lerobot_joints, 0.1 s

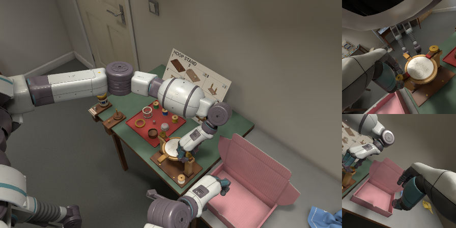R joints 69 78 -49 126 52 -48 34, 667 -324 323, 34 3 -94, 88 34 33, 56, tips 21 20 153, 30 96 155, 6 96 154. L joints 98 9 -85 59 112 -106 -116, 706 -59 182, -2 2 -100, 99 16 -1, 21, tips 21 -36 153, 34 -78 154, 9 -78 154. Torso joints 508. Base. Camera 430 -628 1164, 22 62 -75, 93 -36 -3
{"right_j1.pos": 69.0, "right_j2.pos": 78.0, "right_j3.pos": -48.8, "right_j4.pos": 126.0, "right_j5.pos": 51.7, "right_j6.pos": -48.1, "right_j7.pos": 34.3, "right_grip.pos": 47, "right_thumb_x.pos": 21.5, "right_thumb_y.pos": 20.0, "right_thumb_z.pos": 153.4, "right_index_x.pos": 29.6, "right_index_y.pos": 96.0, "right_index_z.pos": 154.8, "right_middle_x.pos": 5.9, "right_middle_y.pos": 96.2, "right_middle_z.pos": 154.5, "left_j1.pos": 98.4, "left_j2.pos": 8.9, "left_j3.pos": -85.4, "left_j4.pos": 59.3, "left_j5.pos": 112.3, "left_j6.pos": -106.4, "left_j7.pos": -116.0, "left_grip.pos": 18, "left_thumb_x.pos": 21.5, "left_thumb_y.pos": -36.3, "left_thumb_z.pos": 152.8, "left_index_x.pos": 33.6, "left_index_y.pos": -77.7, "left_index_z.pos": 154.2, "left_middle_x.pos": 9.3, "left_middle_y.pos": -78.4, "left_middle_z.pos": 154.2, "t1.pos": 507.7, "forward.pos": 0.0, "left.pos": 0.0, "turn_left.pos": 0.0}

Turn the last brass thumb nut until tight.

{"right_j1.pos": 69.0, "right_j2.pos": 78.0, "right_j3.pos": -48.8, "right_j4.pos": 126.0, "right_j5.pos": 51.7, "right_j6.pos": -48.2, "right_j7.pos": 34.3, "right_grip.pos": 47, "right_thumb_x.pos": 21.5, "right_thumb_y.pos": 20.2, "right_thumb_z.pos": 153.4, "right_index_x.pos": 29.6, "right_index_y.pos": 96.2, "right_index_z.pos": 154.8, "right_middle_x.pos": 5.9, "right_middle_y.pos": 95.7, "right_middle_z.pos": 154.5, "left_j1.pos": 97.8, "left_j2.pos": 10.7, "left_j3.pos": -84.2, "left_j4.pos": 60.9, "left_j5.pos": 113.4, "left_j6.pos": -103.1, "left_j7.pos": -109.6, "left_grip.pos": 19, "left_thumb_x.pos": 22.1, "left_thumb_y.pos": -36.2, "left_thumb_z.pos": 152.6, "left_index_x.pos": 33.3, "left_index_y.pos": -78.5, "left_index_z.pos": 154.2, "left_middle_x.pos": 9.2, "left_middle_y.pos": -79.2, "left_middle_z.pos": 154.1, "t1.pos": 507.8, "forward.pos": 0.0, "left.pos": 0.0, "turn_left.pos": 0.0}
